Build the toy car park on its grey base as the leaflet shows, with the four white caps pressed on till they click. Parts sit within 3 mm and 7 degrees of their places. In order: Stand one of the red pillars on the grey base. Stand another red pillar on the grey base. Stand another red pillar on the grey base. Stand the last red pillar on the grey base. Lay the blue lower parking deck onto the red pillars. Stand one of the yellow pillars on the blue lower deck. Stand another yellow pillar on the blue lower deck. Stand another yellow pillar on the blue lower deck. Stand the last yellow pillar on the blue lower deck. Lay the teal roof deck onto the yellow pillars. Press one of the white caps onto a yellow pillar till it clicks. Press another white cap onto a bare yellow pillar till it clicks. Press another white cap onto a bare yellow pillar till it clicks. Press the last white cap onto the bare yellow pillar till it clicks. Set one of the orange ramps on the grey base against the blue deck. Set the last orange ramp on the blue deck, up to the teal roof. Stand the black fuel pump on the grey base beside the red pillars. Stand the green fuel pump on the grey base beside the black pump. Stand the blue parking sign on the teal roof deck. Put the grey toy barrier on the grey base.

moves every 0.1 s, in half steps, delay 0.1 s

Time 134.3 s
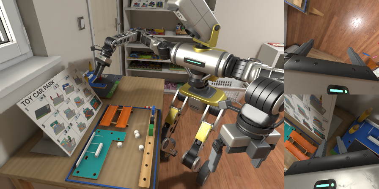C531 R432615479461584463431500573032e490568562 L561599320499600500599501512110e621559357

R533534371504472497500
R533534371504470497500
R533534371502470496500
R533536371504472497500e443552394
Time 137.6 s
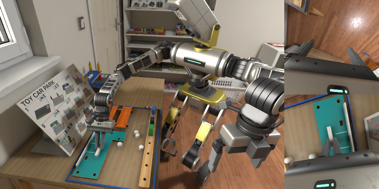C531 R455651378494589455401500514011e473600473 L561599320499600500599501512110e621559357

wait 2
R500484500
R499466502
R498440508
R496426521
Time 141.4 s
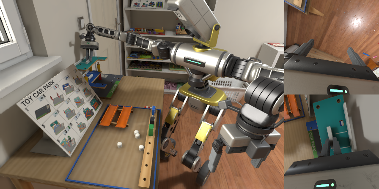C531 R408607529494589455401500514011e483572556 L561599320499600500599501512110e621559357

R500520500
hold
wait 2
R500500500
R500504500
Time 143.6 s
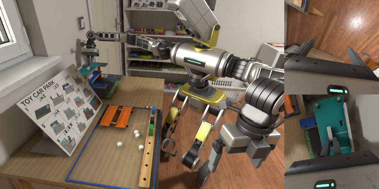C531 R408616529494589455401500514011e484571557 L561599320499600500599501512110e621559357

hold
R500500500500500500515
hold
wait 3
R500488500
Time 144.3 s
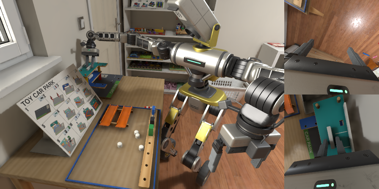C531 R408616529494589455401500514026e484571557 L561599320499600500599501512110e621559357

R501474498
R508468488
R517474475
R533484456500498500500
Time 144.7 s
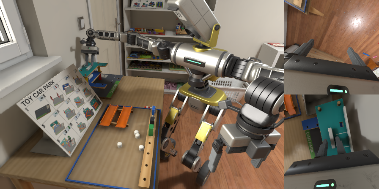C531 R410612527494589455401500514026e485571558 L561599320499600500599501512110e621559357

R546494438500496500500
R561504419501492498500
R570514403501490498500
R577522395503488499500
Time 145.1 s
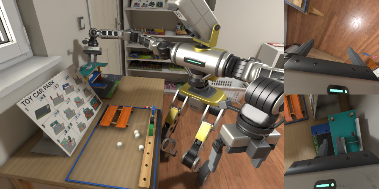C531 R420611512496590456400500510026e490567562 L561599320499600500599501512110e621559357

R579526396502486501500
R579530396500484500500
R579532396501484498509
R577532395503486499500
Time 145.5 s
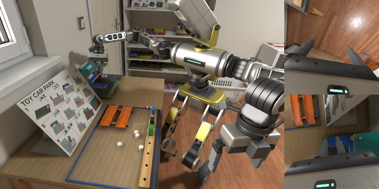C531 R436617490500590457400500500026e489567561 L561599320499600500599500512110e621559357

R577534395502486501500
R579534396502486501500
R578534398503484499500
R576534397501484498500
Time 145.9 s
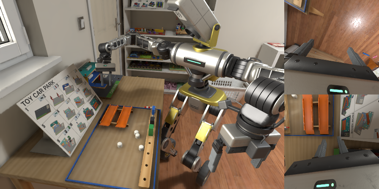C531 R452624467504591459401500489035e480575553 L561599320499600500599501512110e621559357

R576536397500486500500e450554426
R578536398502486501500
R578532398502486501500
R578536398502486501500
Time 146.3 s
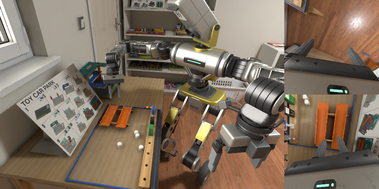C531 R468632444509592462402500478035e469587535 L561599320499600500599501512110e621559357

R576534397502486501500
R575534399502486501500
R573532402502488501500
R566530412502492501500
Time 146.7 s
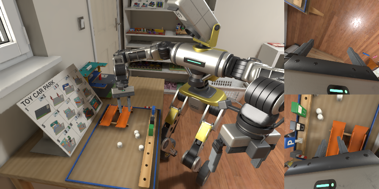C531 R484639422512593464405500468035e465598510 L561599320500600500599500512110e621559357

R554524427500496500500
R540518446
R527512464
R514506480
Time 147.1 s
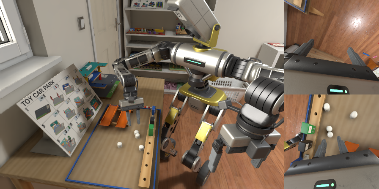C531 R494644408513593465406500466035e467602495 L561599320499600500599501512110e621559357

R504502493500498500500
hold
hold
R499510502
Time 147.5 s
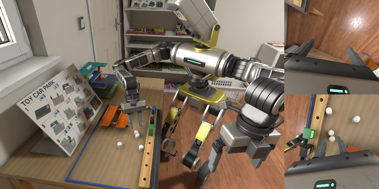C531 R495644406513593465406500465035e468603494 L561599320499600500599501512110e621559357

R501520503
R499532502
R500536500
R500532500
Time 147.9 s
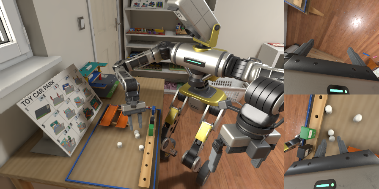C531 R495649407513593465406500465035e468605495 L561599320499600500599501512110e621559357

R500522500
R502512501
hold
R500500500
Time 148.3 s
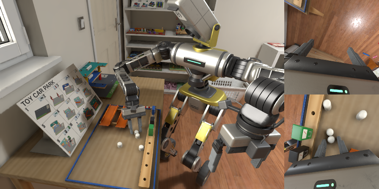C531 R495653407513593465406500465035e469606495 L561599320499600500599501512110e621559357

R500500500499500502465
hold
R500500500
hold
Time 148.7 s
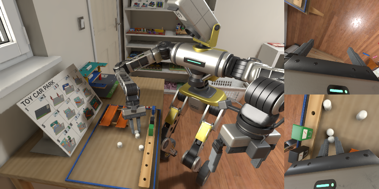C531 R495653407513593465406500465020e469606495 L561599320499600500599501512110e621559357

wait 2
R499484502
R497466505
R489448517500502500500
R479440534500506500500
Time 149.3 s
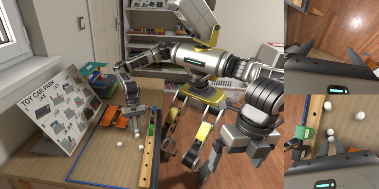C531 R495649407512593465406499465020e468604497 L561599320499600500599501512110e621559357

R464436554500510500500
R455440569500516500500
R442446585501524498500e489452599
R433452599501530498500
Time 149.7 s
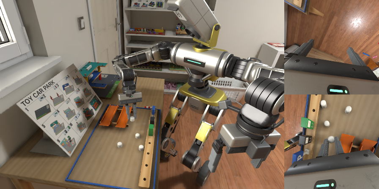C531 R487636420509593463403499474020e465595512 L561599320499600500599501512110e621559357

R430456606500532500500
R429464607500532500500
R428468609502534501500
R428470609503534499500
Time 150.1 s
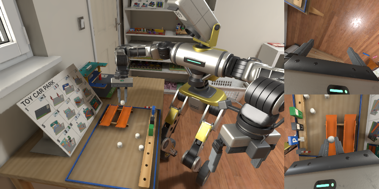C531 R472627443500592462400500498020e471584538 L561599320499600500599501512110e621559357

R427474611501534498500
R425476610500534500500
R425478610502534501500
R426478613502534501500e567456562
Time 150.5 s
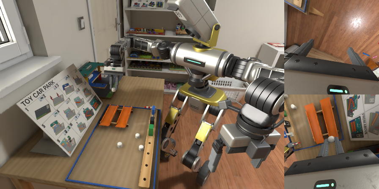C531 R455620470490593464404500526020e485570558 L561599320499600500599501512110e621559357

R426478613500534500500e565462553
R426476613500534500500e558466540
R426478613502534501500e551474532
R427478611502534501500e538482521
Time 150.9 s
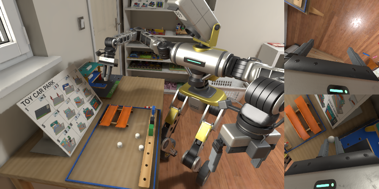C531 R440616494481593467413500550020e498563567 L561599320499600500599501512110e621559357

R427478611500534500500e531490518
R426478613500534500500
R425480615502534501500
R428482614502532501500
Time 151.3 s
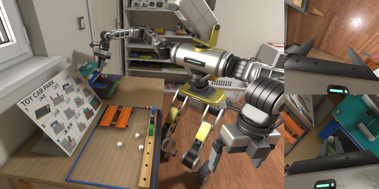C531 R425611519474593473428500570020e502561569 L561599320499600500599501512110e621559357

R428484614502532501500
R428486614502532501500
R430492608500526500500e471516486
R436498598500520500500e465522480
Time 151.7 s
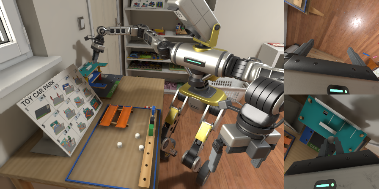C531 R410608543469593479445500584020e499562567 L561599320499600500599501512110e621559357

R446506581502512501500
R459514560502506501500
R476520535502502501500
R488524516502502501500
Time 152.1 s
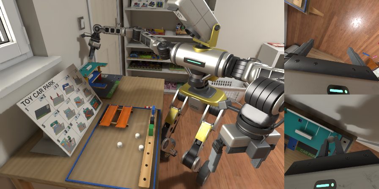C531 R402610557468593481450500587020e492566563 L561599320499600500599501512110e621559357

R495514506
R497506501
hold
hold
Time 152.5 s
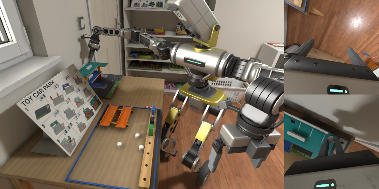C531 R401612558467593482451499587020e491566563 L561599320499600500599501512110e621559357

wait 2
R501502498
R501506498
R503508499
R503510499
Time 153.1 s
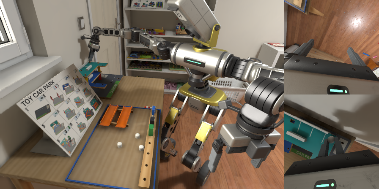C531 R402614558467593482451499587020e492566563 L561599320499600500599501512110e621559357

R500512500
R498512499
R500514500
R500512500
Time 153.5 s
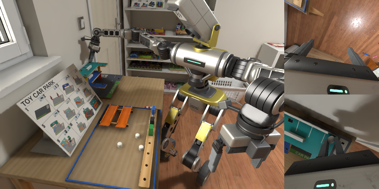C531 R402616558467593482451499587020e492567563 L561599320499600500599501512110e621559357

R500508500
hold
hold
R502512501
R501520503500500500500
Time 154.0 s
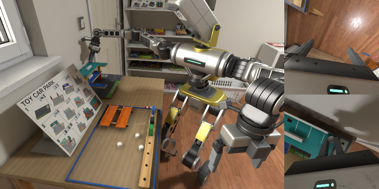C531 R402616558466592482451499587020e492566564 L561599320499600500599501512110e621559357

R501528503
R503534504
R503534504
hold
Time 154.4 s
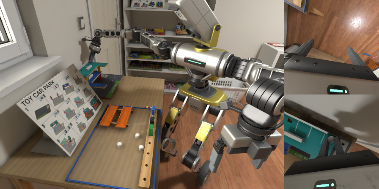C531 R402617558463591480451499587020e493566564 L562600319499600500599501512110e621559357

hold
R500516500502500496500
R500504500500500500510
R500500500500500500509
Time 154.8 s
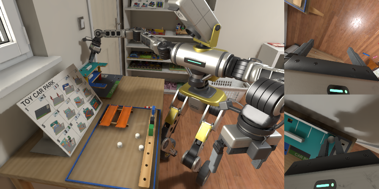C531 R402617558463591480451499587026e494566565 L561600320499600500599501512110e621559357

hold
hold
R500496500
R500484500
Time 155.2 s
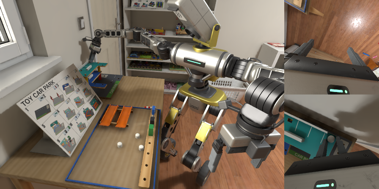C531 R402616558463591480451499587029e494566565 L561599320499600500599501512110e621559357

R502472496
R507468486
R513472469
R525478445e521490512
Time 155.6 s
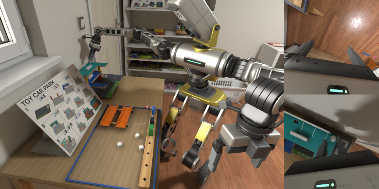C531 R403610555463591480452499587029e496564566 L561599320499600500599501512110e621559357

R536486424e526488515
R544494403e523484512
R551502389e519482507
R555508380499500497500e508488502
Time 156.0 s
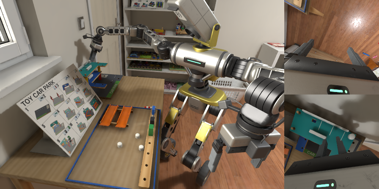C531 R413609532463591481452499588029e501561568 L561599320500600500599500512110e621559357

R555510380e497492496
R555514380e485498490
R555516380e474506485
R555518380501500498500
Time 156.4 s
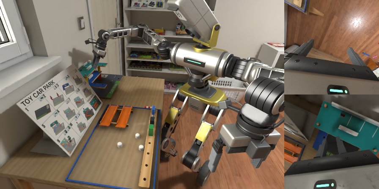C531 R423611509464591481452499588029e498560566 L561599320499600500599501512110e621559357

R555520380499500497506
R555520380
R556520383
R554520382501502498500
